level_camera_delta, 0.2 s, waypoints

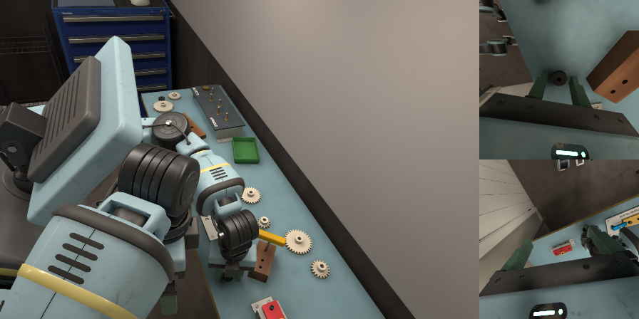R -60 468 242, 0 100 0, -19 0 98, 110. L 59 761 385, -1 100 0, 100 1 -2, 41. Base. Camera 777, 8 67 74, 99 -11 0

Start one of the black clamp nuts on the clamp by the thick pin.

L500500500500500500464 B500500500
